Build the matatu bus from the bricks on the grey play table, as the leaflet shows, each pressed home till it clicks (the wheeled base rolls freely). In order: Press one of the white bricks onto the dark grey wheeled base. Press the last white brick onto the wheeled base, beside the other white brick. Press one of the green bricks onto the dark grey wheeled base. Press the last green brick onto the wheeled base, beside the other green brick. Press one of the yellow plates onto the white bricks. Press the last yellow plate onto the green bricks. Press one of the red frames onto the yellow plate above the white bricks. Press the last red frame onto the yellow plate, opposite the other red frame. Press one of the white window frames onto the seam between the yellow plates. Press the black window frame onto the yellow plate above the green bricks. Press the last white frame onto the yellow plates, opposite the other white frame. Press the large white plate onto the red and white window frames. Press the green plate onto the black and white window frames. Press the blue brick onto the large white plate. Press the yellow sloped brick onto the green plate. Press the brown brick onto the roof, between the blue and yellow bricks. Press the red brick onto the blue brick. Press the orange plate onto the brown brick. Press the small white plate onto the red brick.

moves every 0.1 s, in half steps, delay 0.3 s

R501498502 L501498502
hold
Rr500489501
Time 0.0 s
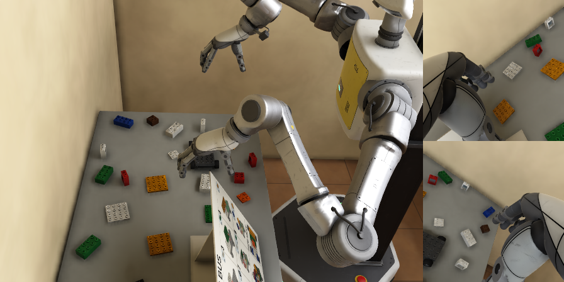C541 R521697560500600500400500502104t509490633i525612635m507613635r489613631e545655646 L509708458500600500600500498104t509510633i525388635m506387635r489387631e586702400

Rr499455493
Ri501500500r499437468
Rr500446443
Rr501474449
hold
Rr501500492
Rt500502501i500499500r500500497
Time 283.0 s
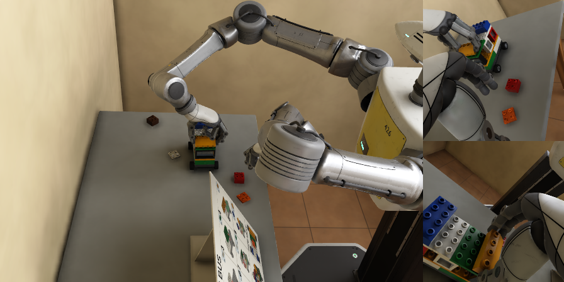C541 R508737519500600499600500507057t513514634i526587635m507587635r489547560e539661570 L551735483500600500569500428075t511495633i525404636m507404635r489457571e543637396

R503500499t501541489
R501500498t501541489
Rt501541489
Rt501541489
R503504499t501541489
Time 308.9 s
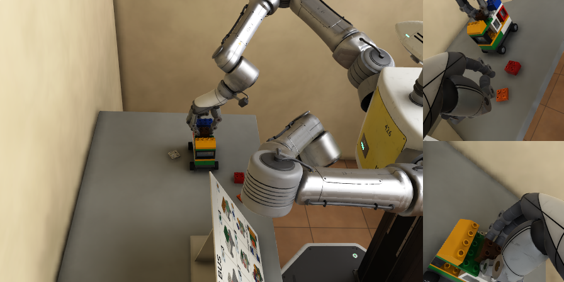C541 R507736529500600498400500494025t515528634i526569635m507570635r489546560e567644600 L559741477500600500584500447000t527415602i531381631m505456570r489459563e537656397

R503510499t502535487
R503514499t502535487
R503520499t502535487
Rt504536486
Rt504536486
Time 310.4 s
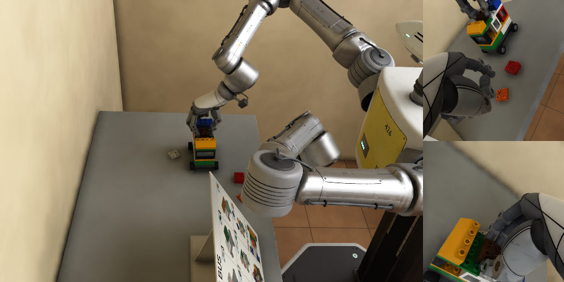C541 R507737529500600498400500494025t515528634i526569635m507570635r489546560e567644600 L559741477500600500584500447000t527415602i531381631m505456570r489459563e537656397

Rt500499500i500501500m500501500
hold
Ri500501500
Rt500500499m500501500
Rt500498500i500503500m500503500
Rt499496500i500507500m500506500r500499503
Ri500508500m500506500r500499506
Rt500499500i500507500m500506500r500499507
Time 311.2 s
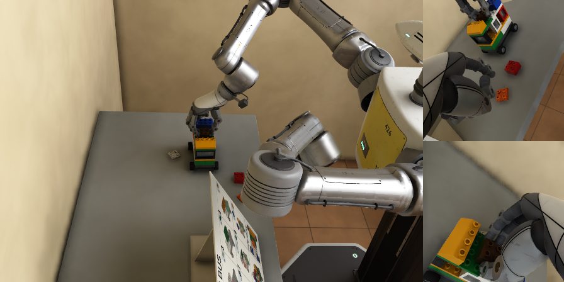C541 R507737529500600498400500494030t514526634i526571636m507572635r489546560e567644600 L559741477500600500584500447000t527415602i531381631m505456570r489459563e537656397

R501496498t500501500r500499506
R501482498i500499500m500503501r500499505
R503464499m500500501r500498504
R503456499i500498500m500498500
R503458499i500499500m500497500
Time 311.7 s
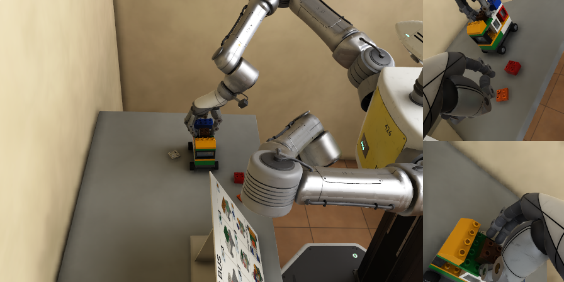C541 R507737529500600498400500494040t514523634i526580635m507580635r489545568e567644600 L559741477500600500584500446000t527415602i531381631m505456570r489459563e537656397

R503474499
hold
hold
hold
R514498488t500498500i500502500m500502500 L497486491
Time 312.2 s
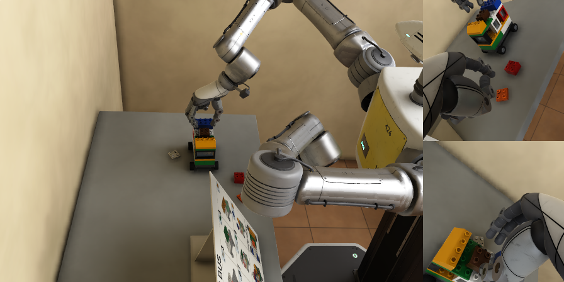C541 R507728529500600498400500494038t514524634i526578635m507578635r489543571e570640601 L560741477500600500584500446000t527415602i531381631m505456570r489459563e537656397

R531498476t499495500i500506500m500506500 L491472482
R553498458500502500500t499493500i500507500m500507500 L482452469
R570500444t499495500 L473436460
R581502435503502499500e459488458 L468426454
R583504434503502499500e450488445 L466420454
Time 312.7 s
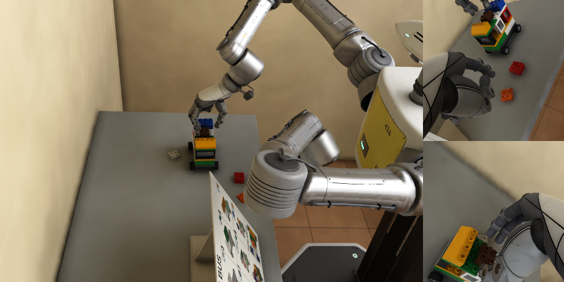C541 R511729526500600498400500495044t514521634i526581635m507581636r489543571e570640601 L558737475500600500584500446000t527415602i531381631m505456570r489459563e539653394

R577514440502502501500e443498440 L465418451
R565532451 L465420451
R544560466501502498500 L464422453
R525582481 L464422453
R513592492503502499500 L466424456
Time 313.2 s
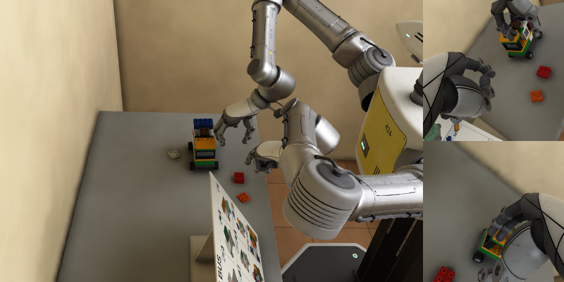C541 R532731510499600499400499497051t513517634i526585635m507585636r489543571e559638589 L548717463500600500584500446000t527415602i531382631m505456570r489459563e553637371

R508588496502502501500e460572467 L470430461
R507566498 L478446470
R504540499 L488464479
R502518501 L495482490
hold
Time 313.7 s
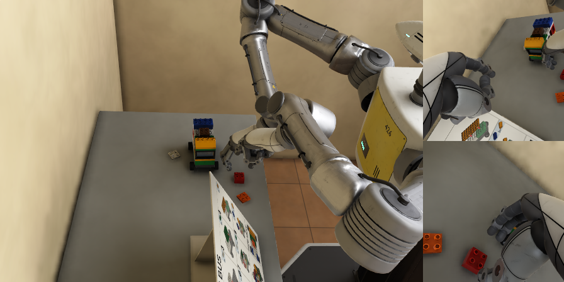C541 R537753506500600500400500499051t513517634i526585635m507585636r489543571e544654577 L539697451500600500584500446000t527415602i531381631m505456570r489459563e570630353

hold
R502498501
hold
hold
L503500503
R503498503
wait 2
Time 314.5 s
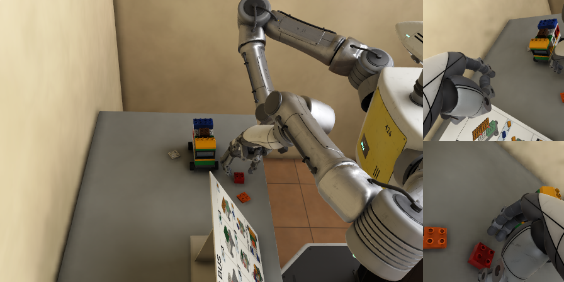C541 R537757506500600500400500499051t513517634i526585635m507585636r489543571e543659576 L538694449500600500584500447000t527415602i531381631m505456570r489459563e573630350

hold
R501512498500502500500t501505500i500497500m500496500
R501524498t501506500i500495500m500495500
R500524500t501506500i500495500m500495500
R502518501t501504500i500495500m500495500
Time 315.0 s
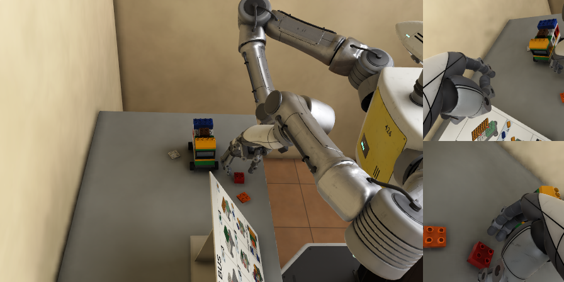C541 R537757506500600500400500499051t513517634i526585635m507585636r489543571e543659576 L538694449500600500584500447000t527415602i531381631m505456570r489459563e573630350

R502510501t501503500i500495500m500495500 L504498501
Rt500503500i500495500m500495500
Rt500503500i500495500m500495500
Rt500503500i500495500m500495500
Rt501503500i500495500m500495500
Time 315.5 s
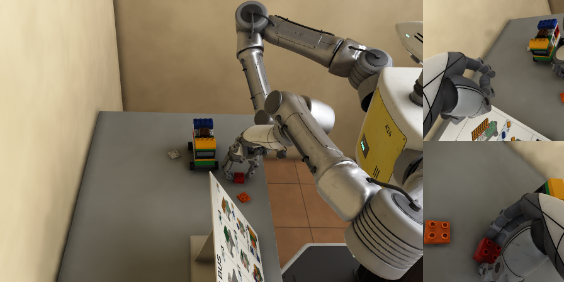C541 R537762506500600500400500499037t514524634i526578635m507577636r489543571e542664575 L538694449500600500584500447000t527415602i531381631m505456570r489459563e573630351

Rt500499500i500495500m500497500
Rt500506499i500497499m500497499
R503500499t502521494i499492497m499491496r500501498
Rt504534488i498487495m499485493r500500497
Rt504536486i497484494m499483492r500500497
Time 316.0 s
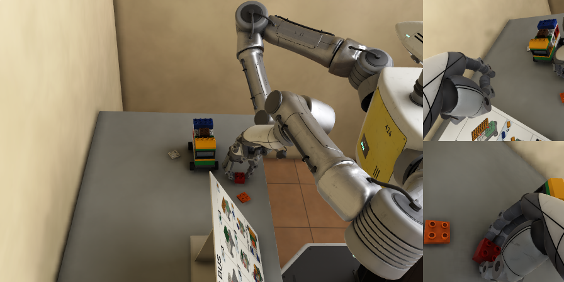C541 R537762506500600500400500499029t514526634i526571636m507571636r489543571e542664575 L538694449500600500584500447000t527415602i531381631m505456570r489459563e573630351

Rt504535486i497483494r500500497
Rt503534487i498482494r500500497
R502496501t503534487r500500497
R502488501t503534487r500501497
R502474501t503535486r500501497
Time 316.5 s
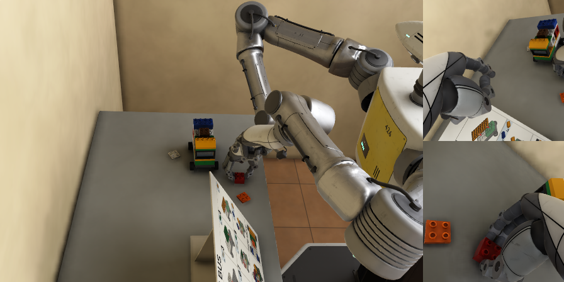C541 R537763506500600500400500499025t515529633i525571635m506570635r489543568e541664575 L538694449500600500584500447000t527415602i531381631m505456570r489459563e573630351

R499452502t503535486r500501497
R499432504t503535486r500501497
R498416508500498500500t503535486e531424520
R495404511500496500500t503534486r500501499
R490404513500496500500t503534486r500502499
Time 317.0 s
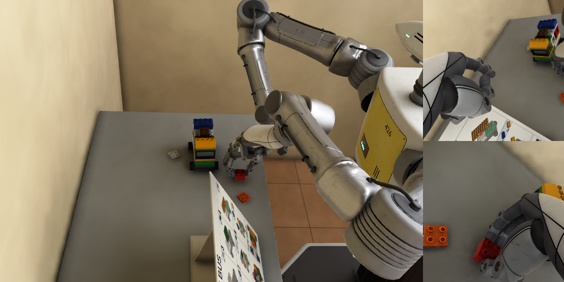C541 R537759506500600500400500499025t515529634i526570635m507570635r489544563e543659576 L538694449500600500584500447000t527415602i531381631m505456570r489459563e573630351

R485414521500496500500t503534487
R470434535500496500500t503534487
R457458551500496500500t503534487
R444480566500496500500t503534487
R437494575500496500500t503534487
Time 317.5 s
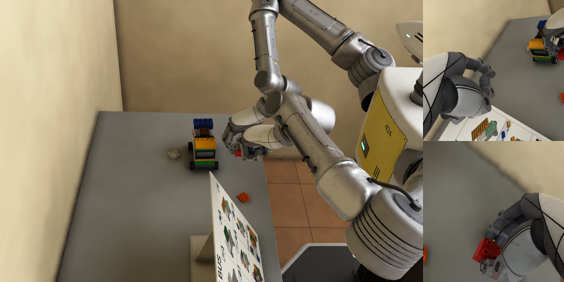C541 R534733509500600500400500496025t515529633i526570635m507570635r489547560e555639586 L538694449500600500584500446000t527415602i531381631m505456570r489459563e573630351

R436500578t503534487e552512548
R436500577500496500500t503534487e545508537
R440500571499496502500t503534487e537510530
R447504563t503534487
R465506544499498502500t503534487
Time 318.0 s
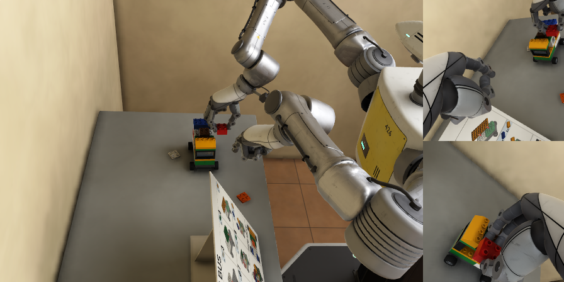C541 R519728527500600500400500493025t515529634i526570635m507570635r489547560e573639602 L538694449500600500584500447000t527415602i531381631m505456570r489459563e573630350

R480506523t503534487
R493504510t503534487
R499500502t503534487
Rt503534487
Rt503534487
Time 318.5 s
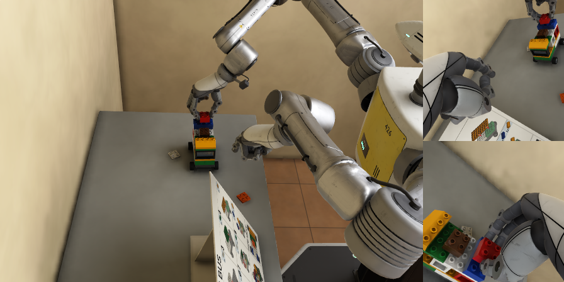C541 R506729541500600499400500490025t515529634i526570635m507570635r489547560e579641608 L538694450500600500584500447000t527415602i531381631m505456570r489459563e573630351

Rt503534487
Rt503534487
R503498497t503534487
Rt503534487
Rt502534487
Rt502534487
Rt502534487
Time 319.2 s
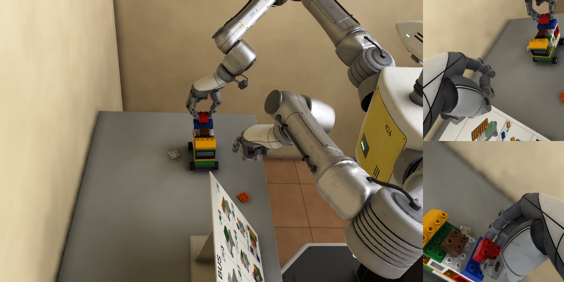C541 R506730542499600499400499490025t515529634i526570635m507570635r489547560e579641608 L538694449500600500584500447000t527415602i531381631m505456570r489459563e573630351

Rt502534487
Rt502534487 L499502504500502500500
Rt502534487 L493508515499506502500e485500514
R501498498t502534487 L487518529501510504500e471504527
Rt502534487 L477528545500516508500e455512538
Rt502534487 L471538558499520510500e443518549
Rt502534487 L467540565499522510500
Rt502534487 L468542568499522510500
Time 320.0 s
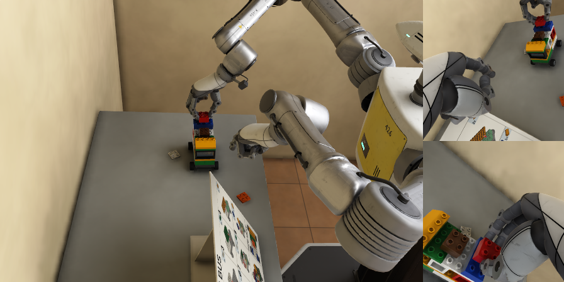C541 R506729541499600500400499490025t515529634i526570635m507570635r489547560e579641607 L535697454498600500581502442000t527415602i531381631m505456570r489459563e570630353

Rt502534487 L472542569498522512500
Rt502534487 L479544573498524512500
Rt502534487 L488546580496526511500
Rt502534487 L494548586496526513500e451528583
Rt502534487 L499550590496526513500e456528589
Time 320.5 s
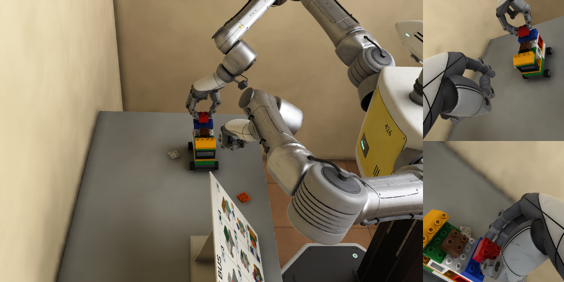C541 R506730541499600500400499490025t515529634i526570635m507570635r489547560e579641607 L526708472489599498567506426000t527415602i531381631m505456570r489459563e554636369

Rt502534487 L502552587496526513500e461534584
Rt502534487 L502556574496526513500e469538574
R503496497t502534487 L502564553496526511500
Rt502534487 L502574528495524511500
Rt502534487 L503580509495522511500
